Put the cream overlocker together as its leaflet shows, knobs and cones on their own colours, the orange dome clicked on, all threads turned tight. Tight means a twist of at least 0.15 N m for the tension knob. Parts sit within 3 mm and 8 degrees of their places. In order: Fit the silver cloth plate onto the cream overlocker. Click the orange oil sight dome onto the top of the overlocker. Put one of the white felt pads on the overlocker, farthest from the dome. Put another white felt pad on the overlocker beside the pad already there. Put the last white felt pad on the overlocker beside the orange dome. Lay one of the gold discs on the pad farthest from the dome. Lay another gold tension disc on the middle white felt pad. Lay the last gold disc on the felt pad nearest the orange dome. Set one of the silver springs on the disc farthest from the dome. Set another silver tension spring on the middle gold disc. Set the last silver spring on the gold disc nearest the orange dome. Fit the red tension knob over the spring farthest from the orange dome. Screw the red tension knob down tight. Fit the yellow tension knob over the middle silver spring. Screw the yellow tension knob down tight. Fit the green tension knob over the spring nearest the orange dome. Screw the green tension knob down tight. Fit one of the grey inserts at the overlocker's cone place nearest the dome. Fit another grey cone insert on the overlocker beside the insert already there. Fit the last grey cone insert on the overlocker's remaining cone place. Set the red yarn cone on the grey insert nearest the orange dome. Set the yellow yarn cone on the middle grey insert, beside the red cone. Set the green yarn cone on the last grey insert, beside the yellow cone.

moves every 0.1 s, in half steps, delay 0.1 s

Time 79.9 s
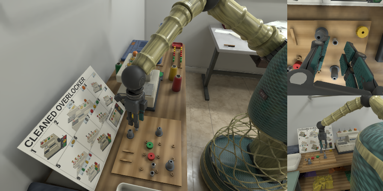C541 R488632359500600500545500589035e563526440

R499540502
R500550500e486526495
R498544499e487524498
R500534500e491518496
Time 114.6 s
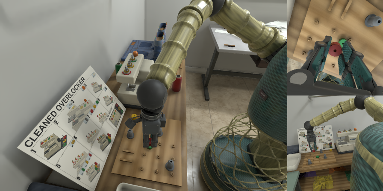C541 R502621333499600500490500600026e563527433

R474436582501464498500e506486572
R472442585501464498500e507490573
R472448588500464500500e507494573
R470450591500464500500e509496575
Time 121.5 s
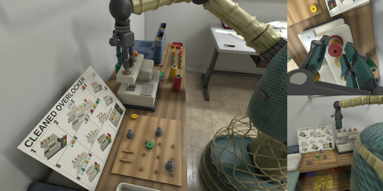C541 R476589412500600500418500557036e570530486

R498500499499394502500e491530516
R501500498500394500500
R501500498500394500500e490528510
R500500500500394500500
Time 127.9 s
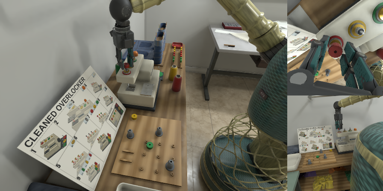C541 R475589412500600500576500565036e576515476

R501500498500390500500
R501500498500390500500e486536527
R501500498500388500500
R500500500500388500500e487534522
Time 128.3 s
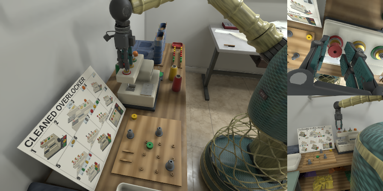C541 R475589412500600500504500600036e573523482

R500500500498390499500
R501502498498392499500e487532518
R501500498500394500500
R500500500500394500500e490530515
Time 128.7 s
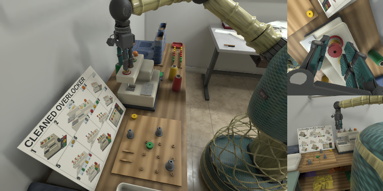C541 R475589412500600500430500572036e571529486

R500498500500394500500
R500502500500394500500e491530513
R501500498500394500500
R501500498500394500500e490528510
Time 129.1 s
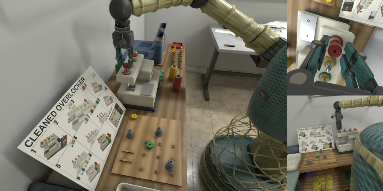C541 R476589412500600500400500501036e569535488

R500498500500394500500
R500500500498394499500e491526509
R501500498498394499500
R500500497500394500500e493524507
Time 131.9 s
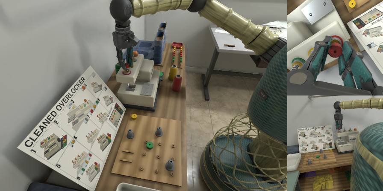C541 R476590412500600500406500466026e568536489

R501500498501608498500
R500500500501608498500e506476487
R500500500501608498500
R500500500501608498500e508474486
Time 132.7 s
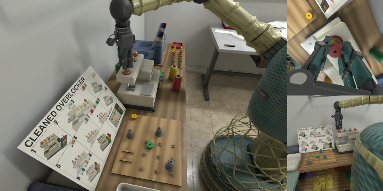C541 R476590412500600500469500595026e572525483

R500500500500610500500
R500500500500608500500e511470478
R500500500501608498500
R500500500501608498500e511470474
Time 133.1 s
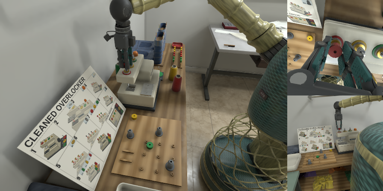C541 R476590412500600500547500588026e575518479

R501500498501610498500
R500500500503608500500e513470468
R500500500503608500500
R500500500501608498500e512470462
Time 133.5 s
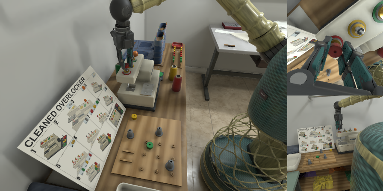C541 R475590412500600500596500527026e578511472

R500500500501610498500
R500500500501604498500e512472459
R500500500503586500500
R500500500501562498500
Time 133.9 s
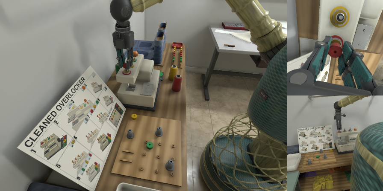C541 R475590412499600499589500455026e581505464

R500500500501532498500e502494487
hold
hold
R500500500501500498510
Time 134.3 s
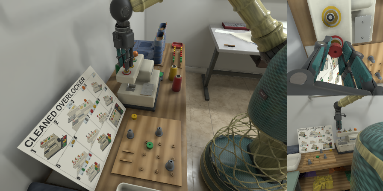C541 R475590412500600500582500443026e581504463

R500500500501494498500
R500500500500482500500
R500500500500446500500
R500500500500410500500e485528538
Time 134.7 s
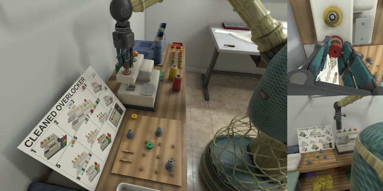C541 R475590412500600500591500459026e581505464

R500500500500392500500
R500500500500388500500e483536545
R501498498500388500500
R501500498498388499500e484536537
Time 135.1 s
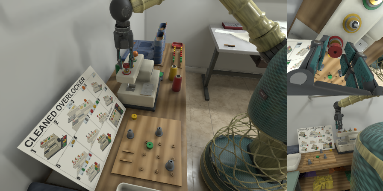C541 R475589412500600500593500538036e577512473

R501500498498388499500
R498502499500388500500e484538530
R500500500500388500500
R500500500500390500500e487534525
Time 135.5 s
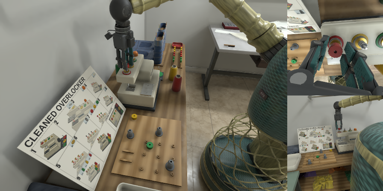C541 R475590412500600500534500594036e574520480

R501498498500390500500
R501500498500388500500e487534522
R501500498500390500500
R500502500500392500500e487532518
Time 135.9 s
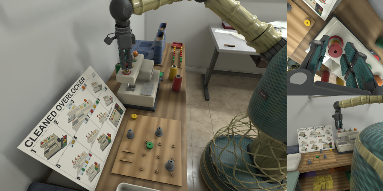C541 R476590412500600500455500589036e572526484

R500500500498394499500
R500500500498394499500e490530515
R500500497500394500500
R501500498500394500500e490528510
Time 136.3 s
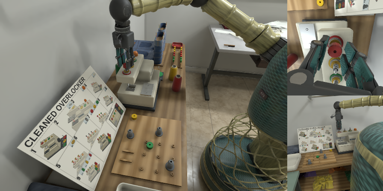C541 R475590412500600500405500531036e569532487

R501500498500394500500
R500502500499394502500e490526510
R500498500499394502500e492526511
R500500500500394500500
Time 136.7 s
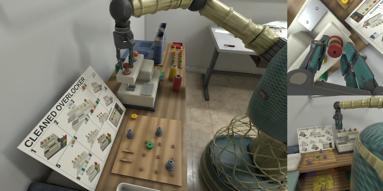C541 R475590412500600500411500454036e568538490

R501500498500394500500e491524506
R501500498500394500500
R500500500500394500500e491524506
R500500500500394500500
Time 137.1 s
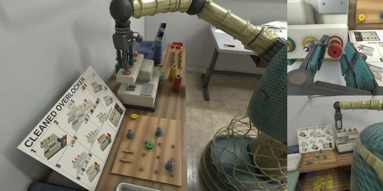C541 R475590412500600500470500405036e566543491

R501500498500400500500e492522504
R500500500500418500500
R500500500500444500500
R501500498500472500500
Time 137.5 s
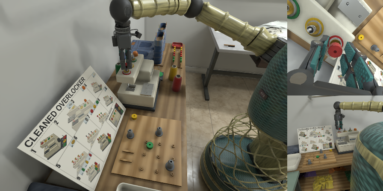C541 R475590412500600500529500404036e565546492

hold
hold
R500500500500500500485
hold
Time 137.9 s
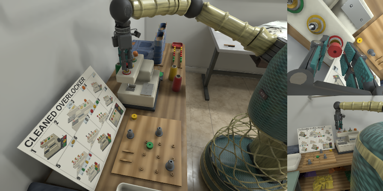C541 R475590412500600500533500406036e565546492

hold
hold
R500498500500502500500
R500498500500520500494
R501500498500544500500e501496498
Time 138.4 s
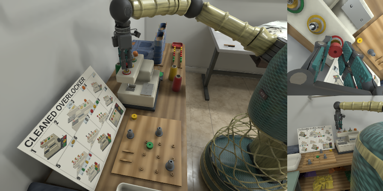C541 R475590412500600500531500405027e565546491

R501500498500570500500
R501500498500590500500e505486496
R501500498500600500500
R501500498500602500500e507482497
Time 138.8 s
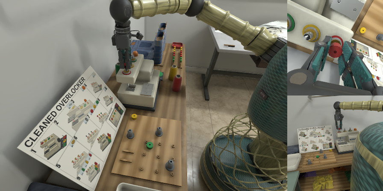C541 R475590412500600500476500403026e566543491

R501500498500604500500
R501500498500606500500e505480493
R501500498500608500500
R501500498500610500500e507478493
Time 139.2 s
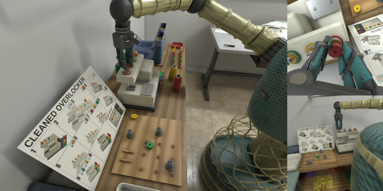C541 R475590413500600500415500448026e568538490

R500500497500608500500
R500500497501608498500e506476487
R500500497501608498500
R500500497500608500500e508476489
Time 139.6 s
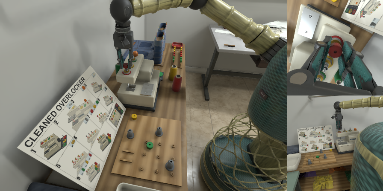C541 R476590413500600500403500525026e570532487

R498500499500608500500
R498500499500608500500e509474484
R498500499500610500500
R498500499500610500500e510472482
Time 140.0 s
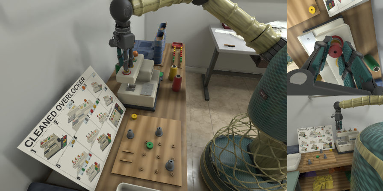C541 R476590412500600500451500587026e572526484

R498500499500608500500
R498500499500608500500e509470480
R498500499501608498500
R498500499501608498500e511470474
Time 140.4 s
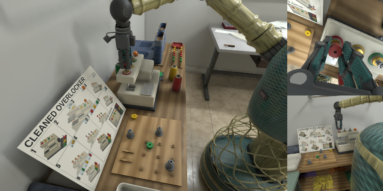C541 R476590412500600500529500596026e574520480

R498500499501608498500
R500500500503608500500e512468469
R500500500503610500500
R500500500501610498500e512470465
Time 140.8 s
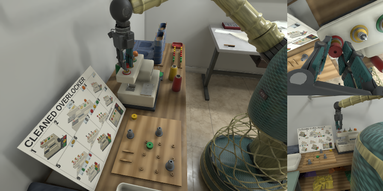C541 R476590412500600500589500546026e577513474

R500500500501608498500
R500500500501608498500e513470460
R500500500501596498500
R500500500501574498500
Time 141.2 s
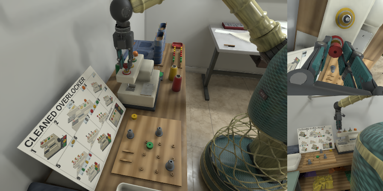C541 R475590412500600500595500468026e580506466

R500498500501546498500e504490481
R500498500501520498500
hold
R500498500500500500500
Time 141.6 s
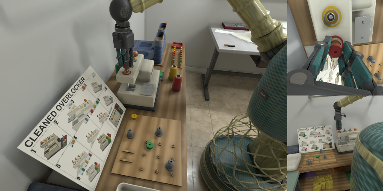C541 R475590412500600500582500443026e581505463

R500498500500500500510
R500498500500496500509
R500500500500490500500
R501500498500462500500
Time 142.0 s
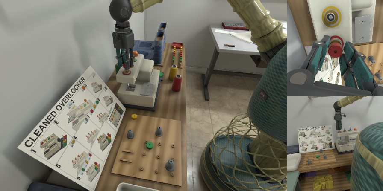C541 R475590412500600500583500444036e581505464

R501500498500422500500e490524532
R502500501500396500500
R499502502500390500500e483536545
R500500500500388500500
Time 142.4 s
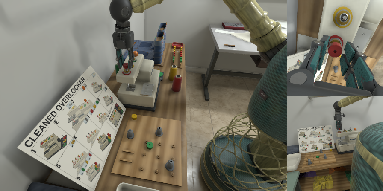C541 R475590413500600500600500500036e578511471

R501500498498388499500e484536537
R501500498498388499500
R500500500500390500500e485536531
R500500500500388500500
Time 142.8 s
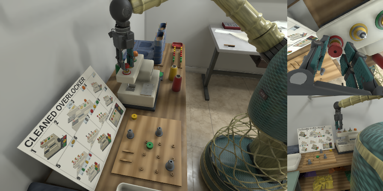C541 R475590412500600500568500574036e575518478

R500500500500388500500e486536527
R498500499500388500500
R500502500500388500500e488534521
R501500498500390500500
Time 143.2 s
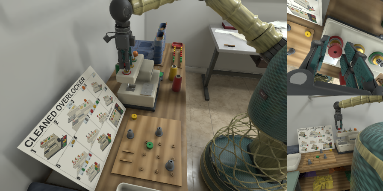C541 R475590412500600500491500600036e572525483

R501500498498392499500e489532519
R501498498498394499500
R500502500500394500500e490530515
R501500498500394500500
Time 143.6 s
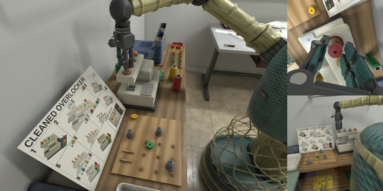C541 R475590413500600500423500563036e570531487

R501500498500394500500e491528513
R500498500500394500500
R500502500500394500500e490528510
R500500500500394500500
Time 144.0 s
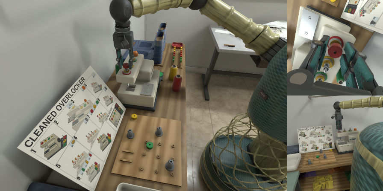C541 R475590412500600500401500490036e568537489

R500502500500394500500e491526509
R501498498500394500500
R501500498498394499500e493524507
R500500497498392499500
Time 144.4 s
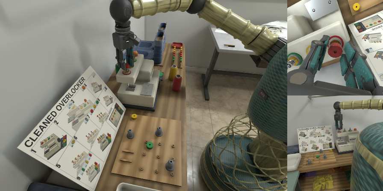C541 R476590412500600500437500422036e566542491

R498500499500394500500e494524505
R500500500500396500500
R500500500500412500500e495518504
R500498500500432500500
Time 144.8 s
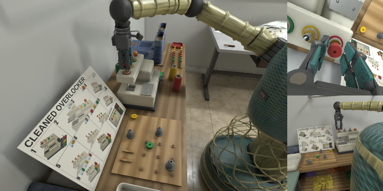C541 R475590412500600500509500400036e565546491

R501500498500460500500
hold
hold
hold
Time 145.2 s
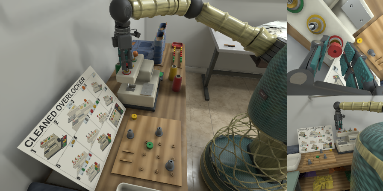C541 R475590412500600500533500406036e565546491

R500500500500500500485
hold
hold
hold
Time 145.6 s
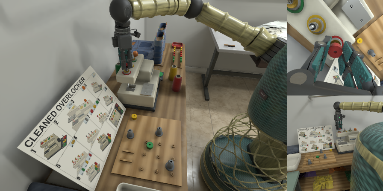C541 R475590412500600500533500406027e565547491

R500500500500512500500
R500500500500532500500e502498501
R500500500500558500500
R501500498500584500500e504488498
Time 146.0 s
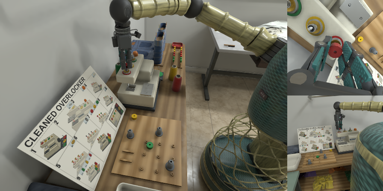C541 R475590412500600500518500402026e565545491

R501500498500600500500
R501500498500604500500e505482496
R501500498500604500500
R501500498500604500500e506480495
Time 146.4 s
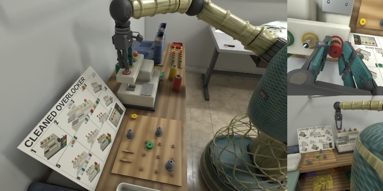C541 R475590412500600500448500415026e567541491

R501500498500606500500
R501500498500606500500e506478492
R501500498503606500500
R501500498501604498500e507478490
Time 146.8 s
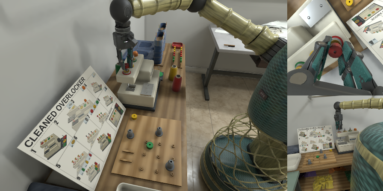C541 R476590412500600500403500476026e568536489

R501500498501604498500
R500500500500606500500e505478489
R500500500501606498500
R500500500501606498500e508476486
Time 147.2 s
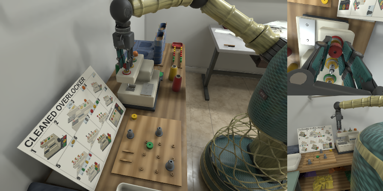C541 R476590412500600500414500552026e570531487

R500500497500604500500
R500500497500604500500e509474484
R500500497501606498500
R500500500501606498500e508472481
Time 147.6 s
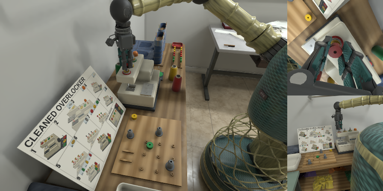C541 R476590412500600500475500597026e572525483

R500500500500606500500
R500500500500604500500e509472480
R500500500501604498500
R500500500501606498500e511470474
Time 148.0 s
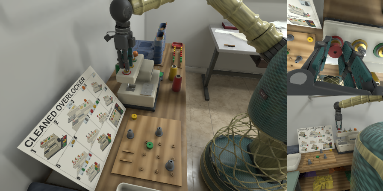C541 R476590412500600500550500586026e575519479

R501500498503606500500
R500500500503606500500e512470469
R500500500503606500500
R500500500501604498500e512470462
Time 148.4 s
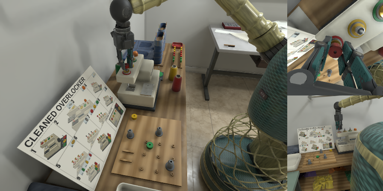C541 R475590412500600499597500525026e578512473

R500500500501596498500
R500500500501576498500e509480470
R500500500501550498500
R500500500501524498500
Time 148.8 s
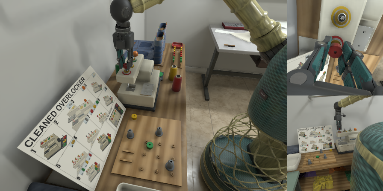C541 R475590412500600499593500463026e580507467

hold
hold
R500500500501478498510
R500500500501452498500e491516520
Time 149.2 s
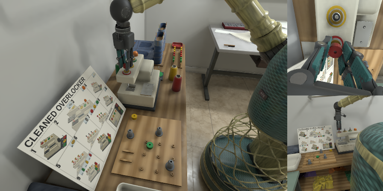C541 R475590412500600500591500459026e580507466

R500500500500424500500
R500500500500400500500e485532538
R501498498500390500500
R498500499498388499500e486536534
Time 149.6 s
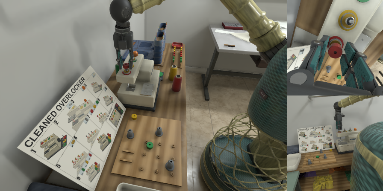C541 R476590412500600500598500519036e577513474

R501500498498388499500e486536534
R501502498500388500500
R500500500500388500500e488534528
R501498498500388500500
